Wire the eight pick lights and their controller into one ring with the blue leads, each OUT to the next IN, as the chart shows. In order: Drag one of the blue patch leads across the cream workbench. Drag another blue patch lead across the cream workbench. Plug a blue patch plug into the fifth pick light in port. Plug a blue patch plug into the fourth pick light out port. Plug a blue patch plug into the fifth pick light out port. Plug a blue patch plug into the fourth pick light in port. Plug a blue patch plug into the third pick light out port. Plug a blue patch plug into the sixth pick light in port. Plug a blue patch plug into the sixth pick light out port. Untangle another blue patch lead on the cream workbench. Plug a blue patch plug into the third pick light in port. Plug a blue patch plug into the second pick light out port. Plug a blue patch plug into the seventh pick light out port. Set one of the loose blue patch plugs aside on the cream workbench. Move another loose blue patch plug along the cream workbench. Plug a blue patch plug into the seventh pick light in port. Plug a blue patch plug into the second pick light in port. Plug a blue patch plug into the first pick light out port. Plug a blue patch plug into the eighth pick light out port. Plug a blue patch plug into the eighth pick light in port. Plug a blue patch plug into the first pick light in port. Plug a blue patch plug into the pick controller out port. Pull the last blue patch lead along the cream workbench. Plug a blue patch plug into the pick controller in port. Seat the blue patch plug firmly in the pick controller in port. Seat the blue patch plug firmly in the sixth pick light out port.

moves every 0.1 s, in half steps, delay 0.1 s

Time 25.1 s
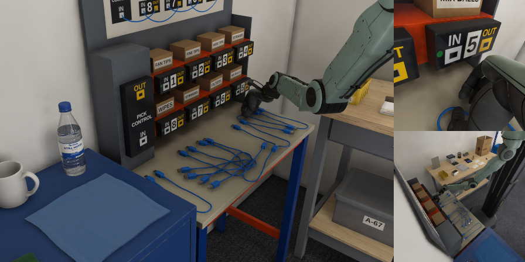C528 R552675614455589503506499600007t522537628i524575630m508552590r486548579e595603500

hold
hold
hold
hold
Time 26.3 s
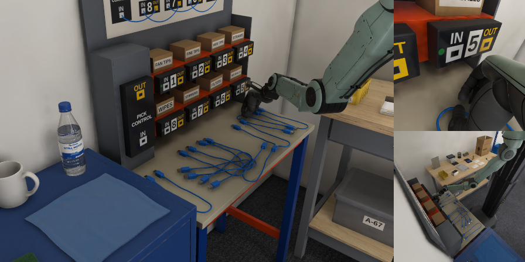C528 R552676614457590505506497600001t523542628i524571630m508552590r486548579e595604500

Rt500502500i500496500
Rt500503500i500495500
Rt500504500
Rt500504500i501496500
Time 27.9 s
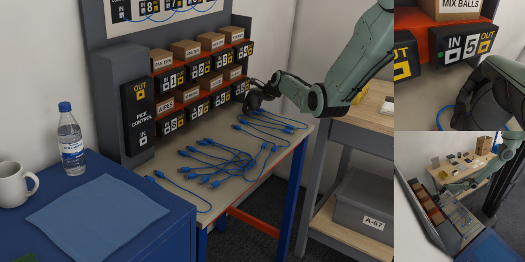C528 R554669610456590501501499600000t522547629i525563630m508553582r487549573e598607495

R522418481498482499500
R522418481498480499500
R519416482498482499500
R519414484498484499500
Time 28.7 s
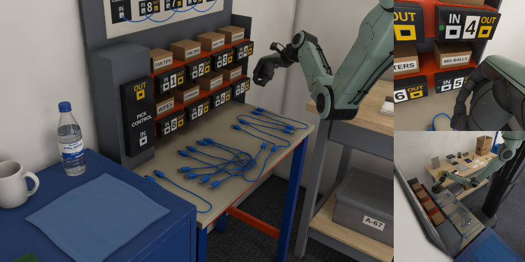C528 R563632602459591491477500597000t522547629i525563630m508553582r487549573e603606497

R510418486498482499500t500501499
R502424484498480499500
R491430481498478499500
R476448473500480500500
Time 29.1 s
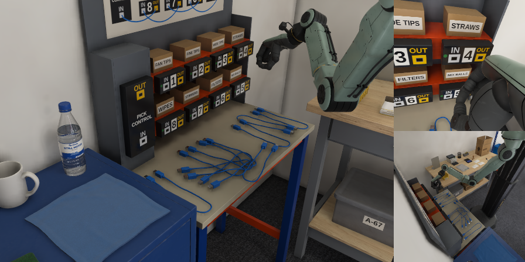C528 R564615598461591485464500593000t522547628i525563630m508553582r487549573e604601504

R463470461500482500500
R458486456498484499500
R463494461498486499500
R476500475
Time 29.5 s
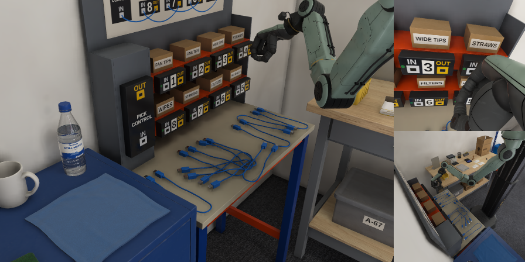C528 R556609590463591480452500588000t522547628i525563630m508553582r487549573e601602503

R490500491
hold
hold
R505522505501504498500
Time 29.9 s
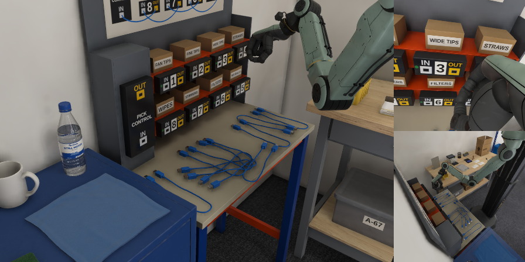C528 R554609588464591479451500587000t522547628i525563630m508553582r487549573e600602503

R510546511502510494500t500500499i500501500m500500501r500500501
R514566518502516492500t500495500i499506500m500499504r500500503
R517580523505518489500t500491501i499512500m500500506r500499506
R519588524505520489500t500491501i498511501m500500506
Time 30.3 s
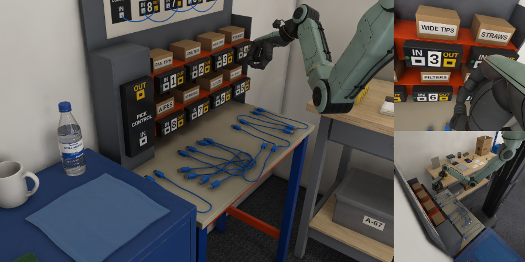C528 R557620592466593483458502591000t522545628i525566630m508552584r487549575e600605498

R519588524505522489500i499508500m500500503
R517588523506522487500m500500502
R512588524506522487500i500501500
R508590525506520487500
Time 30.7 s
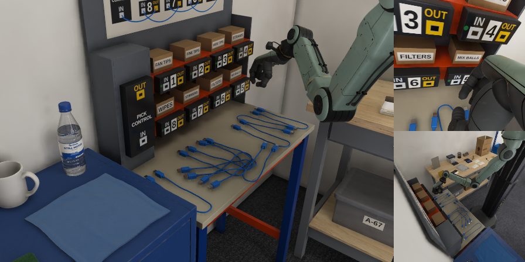C528 R561640597473596490473503596007t522537629i524576630m508552589r487548579e599608492

R502590525505520489500
R495588526505518489500
R491584525505518489500
R491568520504514493500
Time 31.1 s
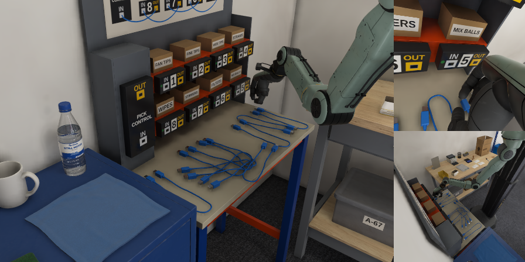C528 R561660603480598495487502599008t522537629i524576631m508553589r487548579e596608492

R492548514505510495500
R496522507
R498506501502502499500
hold
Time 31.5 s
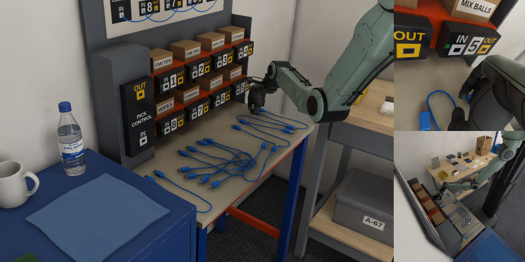C528 R560669606483598498493501600008t522537629i524576631m508553589r487548579e595608493

hold
R491512512
R481524524
R480530528
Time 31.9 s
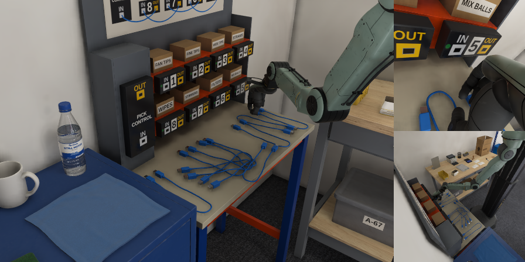C528 R559671608483598499493500600008t522537629i524576631m508553589r487548579e594606496

R481532524
R486528515
R492522506
R498512501
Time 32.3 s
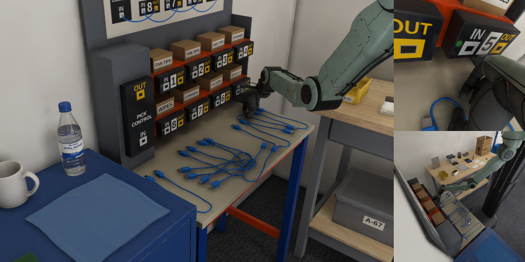C528 R555677612483598498493501600008t522537629i524576631m508553589r487548579e592601502

hold
hold
Rt500503500i500497500
Rt500504500i500496500
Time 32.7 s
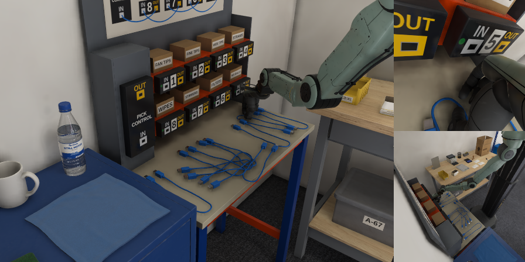C528 R555678612483598499493500600007t522538628i524575631m508553589r487548579e591601502

R501506498i500495500
Rt500503500i500495500
Ri500496501
Ri500496501
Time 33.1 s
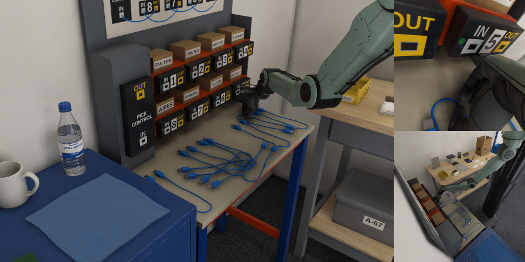C528 R555678612483598499493500600000t522542628i524569630m508553589r487548579e591601502

Rt500502501i500496501
Rt500503500i500495500
Rt500504500i500495500
Rt500504500
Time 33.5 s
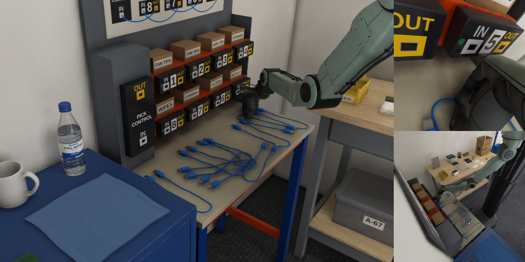C528 R555678612483598499493500600000t522545628i525564631m508553589r487548579e591601502

Rt500503501i500496500
Rt501504500i501495499
hold
Rt501503499i501496498
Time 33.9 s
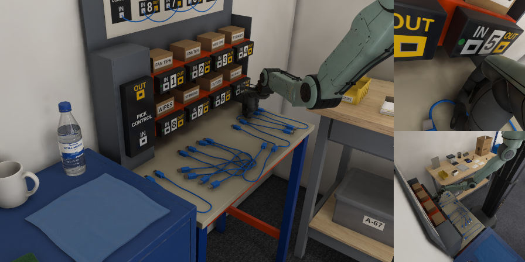C528 R555677612483598499493500600000t522547629i525563632m508553589r487548579e591601502

Rt502510494i502490493m500500497r500501498
Rt503517490i504484488m500499496r500500496
Rt503520488i504481486
Rm500500496r500500497
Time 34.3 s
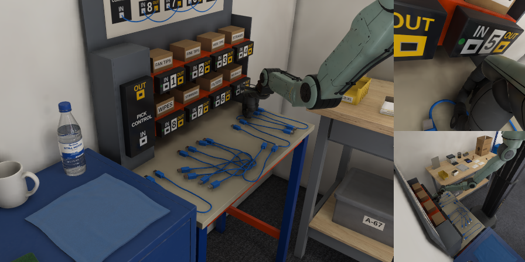C528 R555677612483598499493500600000t522547629i525562631m508552586r487548576e591601502

Ri504482487m500500496r500500497
Rm500500496r500500497
Rm500500496r500500497
Rm500500496r500501497
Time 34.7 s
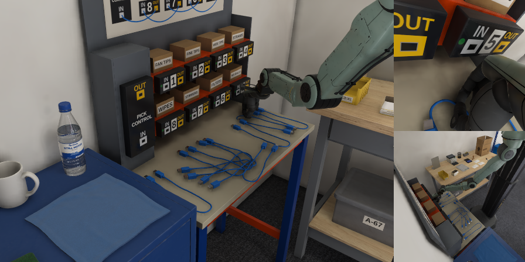C528 R555677612483598499493500600000t522547629i525562631m508552581r487549572e591601502

R502494494499498502500m500500496r500501497
R506470487498494508500r500501497
R511444482497490512500m500501498
R514428479498486514500t503518490i504483488m500501498r499501498
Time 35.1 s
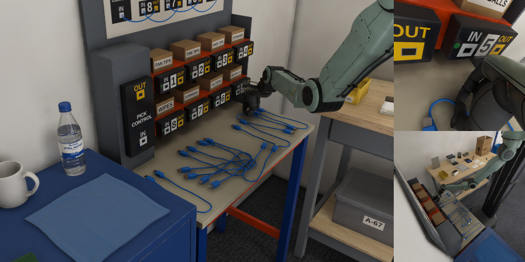C528 R556671610478598497489500599000t522547629i525562631m508552577r487550569e594604499

R516422477498484516500t503519488i504481486m500502498r499502499
R518418478496482515500
R518416480494482513500r500501499
R519414482495484511500
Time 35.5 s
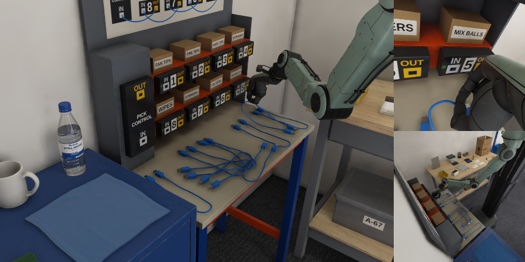C528 R559653605469595493477500597000t522547629i525562631m508554575r486552568e599607496

R519414484495486511500
R518414486496486509500
R518412486496486507500
R518412488496488507500
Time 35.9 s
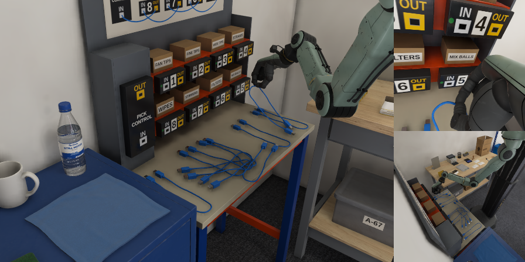C528 R563634601463592488468500595000t522547629i525562631m508554575r486552567e603605498

R515416490497488505500
R509416490497486503500
R501420488497484503500
R494426484498482501500
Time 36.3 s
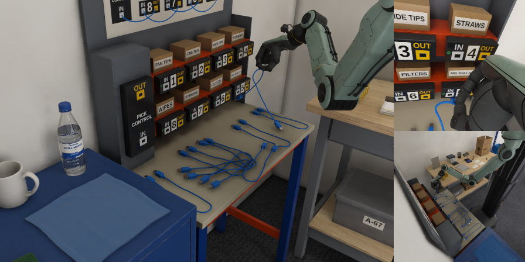C528 R565616599462591483459499591000t522547629i525562631m508554575r486552567e605601504

R479442476498482499500
R462462465498482499500
R457480460498484499500
R458492462500488500500
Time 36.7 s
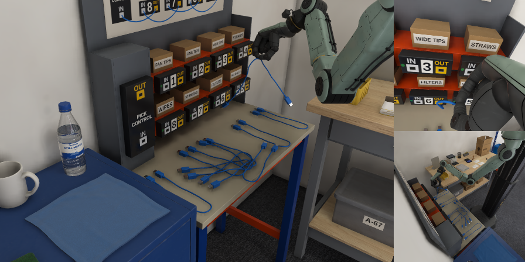C528 R558607592465591478447500585000t522547629i525562631m508554575r486552567e602599506

R470498473499492502500
R487500488t503518489i504482487
Rt503516491i504484489
Rt502512493i502488492m500500499r500501499
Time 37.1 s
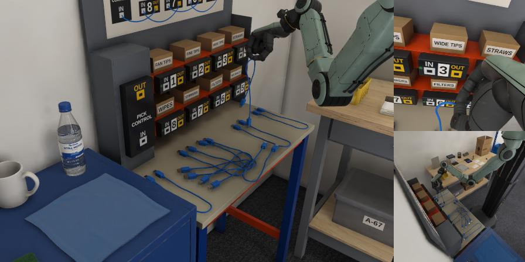C528 R554607588465591477444500583000t522547629i525562631m508554575r486552567e601600505

Rt502509495i502490494
hold
Rm500500501r500500501
hold
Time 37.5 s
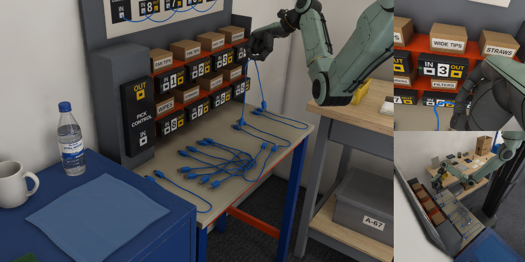C528 R554607588465591477444500583000t522547629i526562632m508554575r486553566e601600505

hold
hold
hold
hold
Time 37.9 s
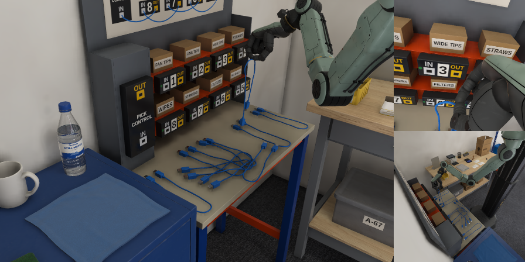C528 R554607588465591477444500583000t522547629i526562632m508554576r486552567e601600505

hold
hold
Rr500499500
hold
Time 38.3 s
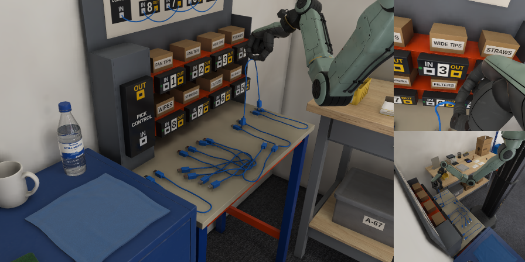C528 R554607588465591477444500583000t522547629i526562632m508554576r486552567e601600505

hold
hold
hold
hold
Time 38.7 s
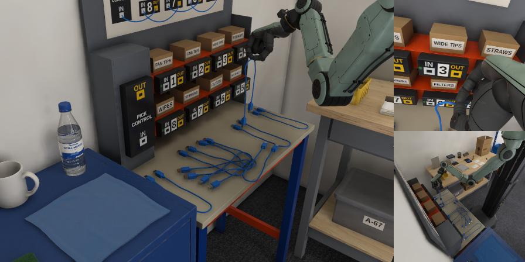C528 R554607588465591477444500583000t522547629i526562632m508554576r486552567e601600505

hold
hold
hold
hold
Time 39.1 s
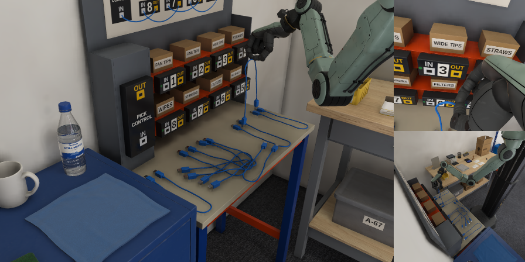C528 R554607588465591477444500583000t522547629i526562632m508554576r486552567e601600505

hold
hold
hold
hold
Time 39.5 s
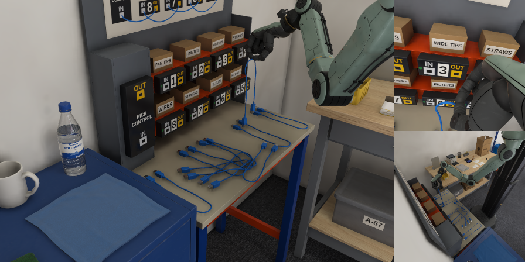C528 R554607588465591477444500583000t522547629i526562632m508554576r486552567e601600505

hold
hold
hold
hold
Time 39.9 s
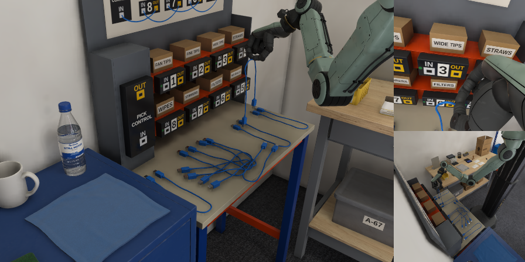C528 R554607588465591477444500583000t522547629i526562632m508554576r486552567e601600505

hold
hold
hold
hold
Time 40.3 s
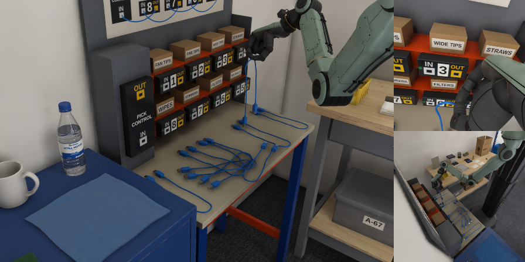C528 R554607588465591477444500583000t522547629i526562632m508554576r486552567e601600505

hold
hold
hold
hold
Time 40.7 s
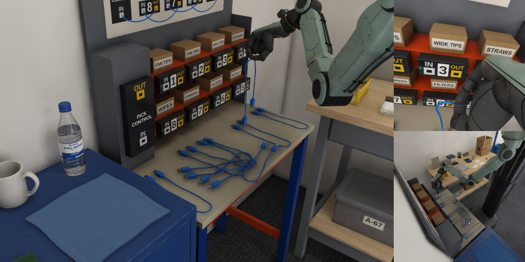C528 R554607588465591477444500583000t522547629i526562632m508554576r486552567e601600505

hold
hold
hold
hold
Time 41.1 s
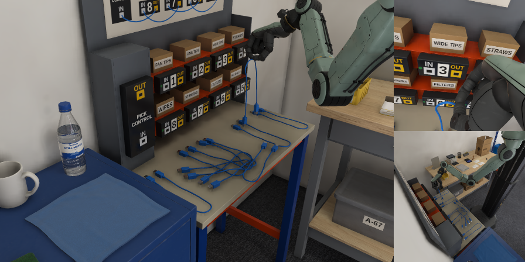C528 R554607588465591477444500583000t522547629i526562632m508554576r486552567e601600505

hold
hold
hold
hold
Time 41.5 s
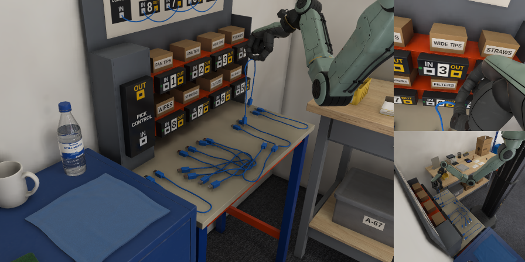C528 R554607588465591477444500583000t522547629i526562632m508554576r486552567e601600505

hold
hold
hold
hold
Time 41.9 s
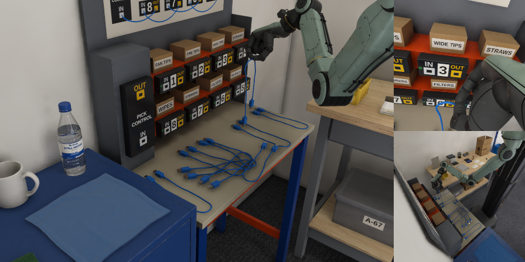C528 R554607588465591477444500583000t522547629i526562632m508554576r486552567e601600505

hold
hold
hold
hold
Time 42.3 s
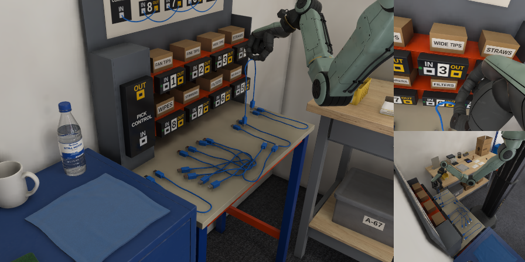C528 R554607588465591477444500583000t522547629i526562632m508554576r486552567e601600505

hold
hold
hold
hold
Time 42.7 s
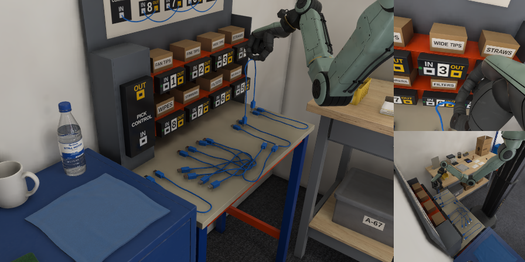C528 R554607588465591477444500583000t522547629i526562632m508554576r486552567e601600505

hold
hold
hold
hold
